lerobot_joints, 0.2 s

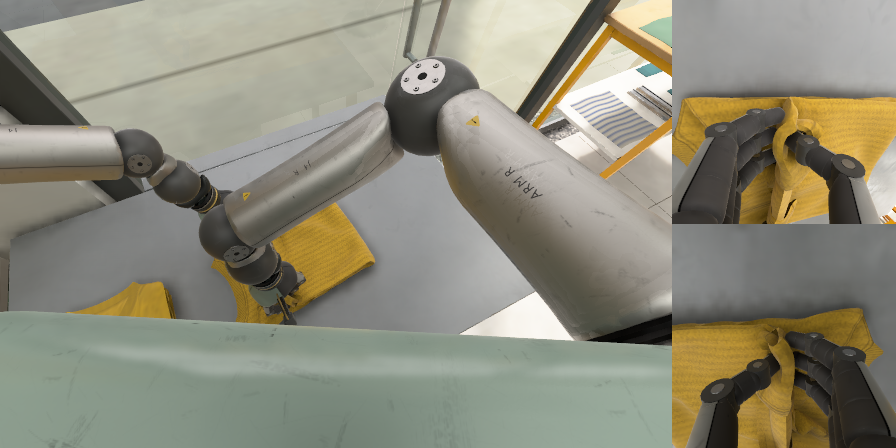R joints 86 -21 -117 97 -70 -7 82, 287 126 53, 4 -7 -100, -58 81 -8, 6, tips 0 -11 143, 23 10 145, 0 13 146, -23 10 145. L joints 89 59 -123 115 -41 -11 -97, 454 242 55, 15 -26 -95, 56 -77 30, 4, tips 0 9 142, 23 -8 145, 0 -13 147, -23 -8 145. Torso joints 806. Base. Head 3 62. Camera 119 6 714, 47 2 -88, 5 -100 0
{"right_j1.pos": 85.7, "right_j2.pos": -21.0, "right_j3.pos": -116.8, "right_j4.pos": 97.0, "right_j5.pos": -69.7, "right_j6.pos": -7.3, "right_j7.pos": 82.4, "right_grip.pos": 5, "right_thumb_x.pos": 0.0, "right_thumb_y.pos": -10.8, "right_thumb_z.pos": 142.6, "right_index_x.pos": 23.0, "right_index_y.pos": 10.2, "right_index_z.pos": 145.2, "right_middle_x.pos": 0.0, "right_middle_y.pos": 12.8, "right_middle_z.pos": 145.9, "right_ring_x.pos": -23.0, "right_ring_y.pos": 10.3, "right_ring_z.pos": 145.3, "left_j1.pos": 89.0, "left_j2.pos": 59.3, "left_j3.pos": -123.2, "left_j4.pos": 114.9, "left_j5.pos": -41.0, "left_j6.pos": -11.5, "left_j7.pos": -96.7, "left_grip.pos": 3, "left_thumb_x.pos": 0.0, "left_thumb_y.pos": 8.9, "left_thumb_z.pos": 142.5, "left_index_x.pos": 23.0, "left_index_y.pos": -8.2, "left_index_z.pos": 145.0, "left_middle_x.pos": 0.0, "left_middle_y.pos": -12.7, "left_middle_z.pos": 146.5, "left_ring_x.pos": -23.0, "left_ring_y.pos": -8.0, "left_ring_z.pos": 144.6, "t1.pos": 806.2, "forward.pos": 0.0, "left.pos": 0.0, "turn_left.pos": 0.0, "pan.pos": 3.0, "tilt.pos": 62.0}

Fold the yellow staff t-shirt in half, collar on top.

{"right_j1.pos": 85.4, "right_j2.pos": -21.3, "right_j3.pos": -117.1, "right_j4.pos": 96.5, "right_j5.pos": -69.6, "right_j6.pos": -7.3, "right_j7.pos": 82.4, "right_grip.pos": 0, "right_thumb_x.pos": 0.0, "right_thumb_y.pos": -3.3, "right_thumb_z.pos": 139.5, "right_index_x.pos": 23.0, "right_index_y.pos": 8.2, "right_index_z.pos": 144.8, "right_middle_x.pos": 0.0, "right_middle_y.pos": 6.8, "right_middle_z.pos": 143.8, "right_ring_x.pos": -23.0, "right_ring_y.pos": 7.2, "right_ring_z.pos": 144.2, "left_j1.pos": 88.5, "left_j2.pos": 59.7, "left_j3.pos": -123.3, "left_j4.pos": 114.7, "left_j5.pos": -40.0, "left_j6.pos": -11.6, "left_j7.pos": -97.5, "left_grip.pos": 0, "left_thumb_x.pos": 0.0, "left_thumb_y.pos": 2.5, "left_thumb_z.pos": 139.5, "left_index_x.pos": 23.0, "left_index_y.pos": -6.0, "left_index_z.pos": 144.1, "left_middle_x.pos": 0.0, "left_middle_y.pos": -6.3, "left_middle_z.pos": 143.8, "left_ring_x.pos": -23.0, "left_ring_y.pos": -6.0, "left_ring_z.pos": 143.8, "t1.pos": 806.2, "forward.pos": 0.1, "left.pos": -0.1, "turn_left.pos": 0.0, "pan.pos": 2.9, "tilt.pos": 62.0}
